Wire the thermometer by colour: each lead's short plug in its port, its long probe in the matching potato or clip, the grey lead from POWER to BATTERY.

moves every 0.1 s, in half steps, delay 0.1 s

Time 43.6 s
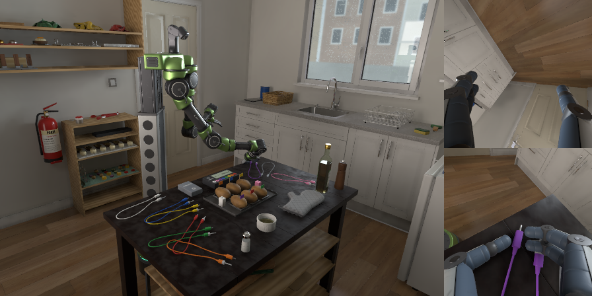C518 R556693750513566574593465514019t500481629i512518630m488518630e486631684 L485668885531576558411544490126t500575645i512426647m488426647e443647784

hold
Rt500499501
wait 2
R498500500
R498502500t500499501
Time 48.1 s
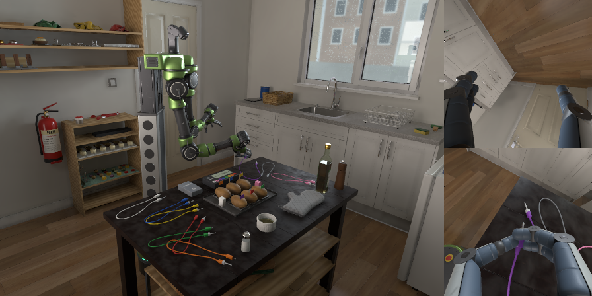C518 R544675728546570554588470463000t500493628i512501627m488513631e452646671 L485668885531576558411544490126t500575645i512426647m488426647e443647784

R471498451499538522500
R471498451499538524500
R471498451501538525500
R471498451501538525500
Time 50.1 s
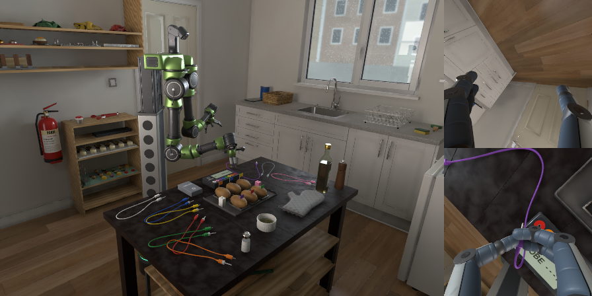C518 R521675687516596522502522402000t500493628i512501627m488513631e429647668 L485668885531576558411544490126t500575645i512426647m488426647e443647784

R476498460509536526500m500486489
R476500460509536524500
R475500462509536524500
R475500462511536525500
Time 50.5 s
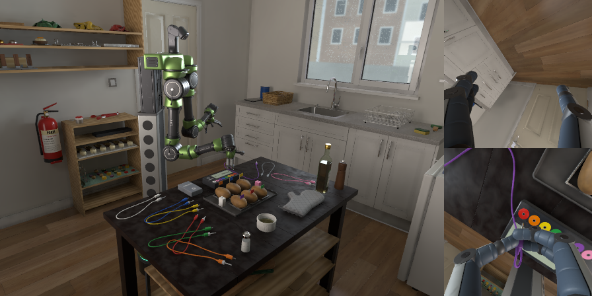C518 R517675680506597525477526406000t500493628i512501627m488513631e428647669 L485668885531576558411544490126t500575645i512426647m488426647e443647784

R477498463511536525500
R477500463511536525500
R477500465511536525500
R477500465512538523500
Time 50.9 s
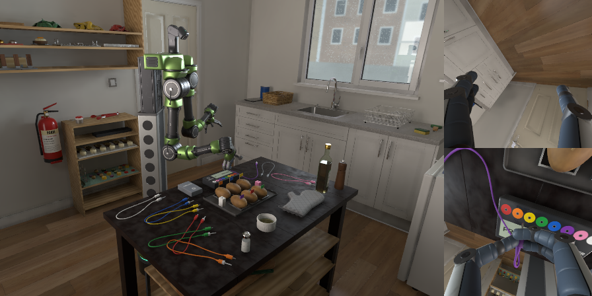C518 R513675674498595531453526416000t500493628i512501627m488513631e427647670 L485668885531576558411544490126t500575645i512426647m488426647e443647784

R477498465514538523500
R477498465514536523500
R476500467514536523500t500504499m500485489
R476500467514536523500
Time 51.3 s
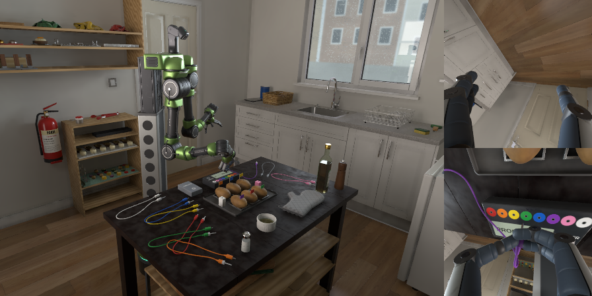C518 R509675668492591540432525431000t500493628i512501627m488513631e426647672 L485668885531576558411544490126t500575645i512426647m488426647e443647784

R476500467516536522500
R476498467516536522500
R478498469518534522500
R479498471518534520500
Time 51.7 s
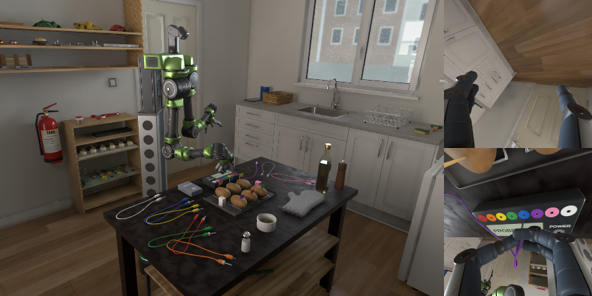C518 R504675662490585552414519453000t500492629i512501627m488512631e426646674 L485668885531576558411544490126t500575645i512426647m488426647e443647784

R483500476517528518500
R486500481516522513500
R490500490511512508500
R495500495
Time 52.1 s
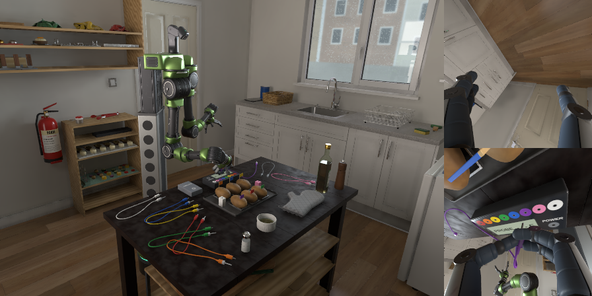C518 R502675659491579561407515467000t500492629i512501627m488512631e426646675 L485668885531576558411544490126t500575645i512426647m488426647e443647784

hold
hold
hold
hold
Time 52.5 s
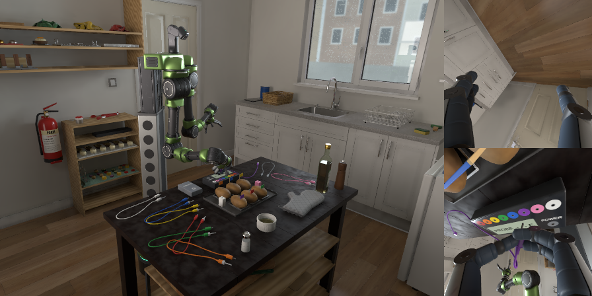C518 R502675659491578562406514468000t500492629i512501627m488512631e427646675 L485668885531576558411544490126t500575645i512426647m488426647e443647784

hold
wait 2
R497506493
R495514487
R494520480
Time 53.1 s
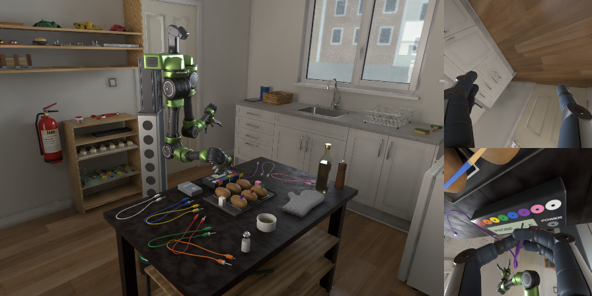C518 R502675658491578562406514468000t500492629i512501627m488512631e427646675 L485668885531576558411544490126t500575645i512426647m488426647e443647784

R496522481
R497516487
hold
hold
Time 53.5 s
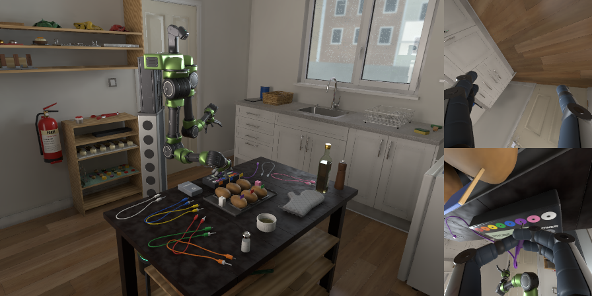C518 R501679656491578562406514468000t500492629i512501627m488512631e428647675 L485668885531576558411544490126t500575645i512426647m488426647e443647784

hold
R500500508504500499500
R501502516507500497500
R501504516507500497500
R497506514
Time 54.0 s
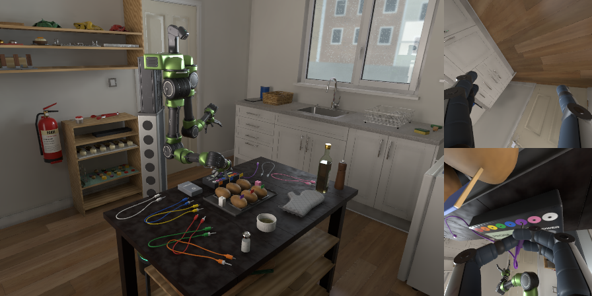C518 R502679657491577563406516469000t500492629i512501627m488512631e428647675 L485668885531576558411544490126t500575645i512426647m488426647e443647784

R496506507
R496506507
R497506504
R497506504
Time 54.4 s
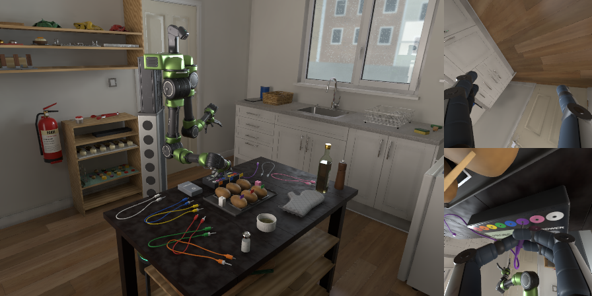C518 R501680659492576565406517469000t500492629i512501627m488512631e427646676 L485668885531576558411544490126t500575645i512426647m488426647e443647784

R498504500
R499506496
R497506493
R498508491
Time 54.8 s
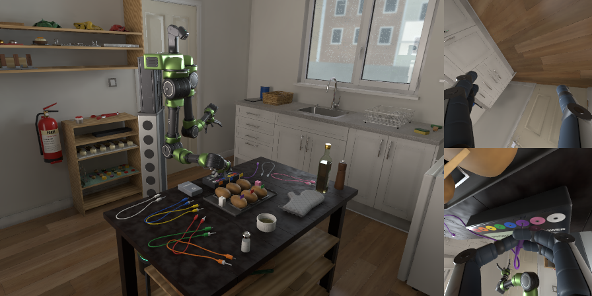C518 R501681659492576565406517469000t500492629i512501627m488512631e426646676 L485668885531576558411544490126t500575645i512426647m488426647e443647784

R497508493i500499499
Rt500507497i500497498m500484488
Rt500509495i500496497m500483487
R498502500t500511493i500495496m500481485
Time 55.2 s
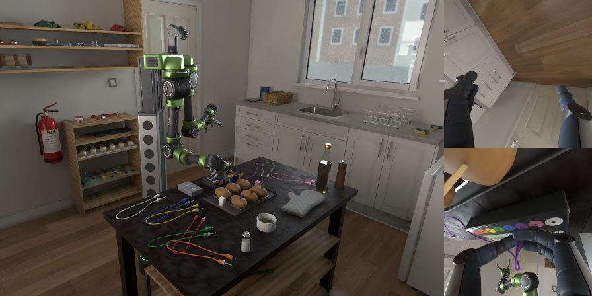C518 R501682658492576565406517469000t500492629i512501627m488512631e427646676 L485668885531576558411544490126t500575645i512426647m488426647e443647784

Rt500513492i500494496m500480485
Rt500515491i500493495m500479483
Rt500513492i500495496m500480484
R498506500t500509495i500498498m500482486
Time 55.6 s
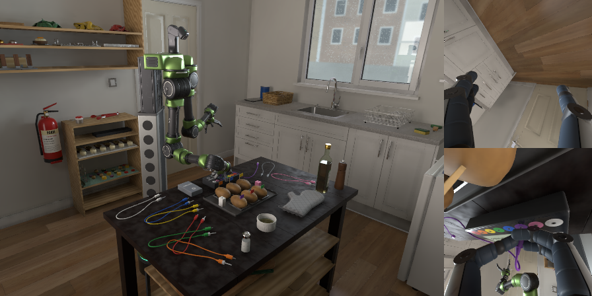C518 R501682658492576565406517469000t500492629i512499626m488513631e427646676 L485668885531576558411544490126t500575645i512426647m488426647e443647784

R498510500t500505499i500501500m500484489
R498516500t500505498
R498520498t500508496i500498498m500483487
R498522500t500510494i500496497m500482486
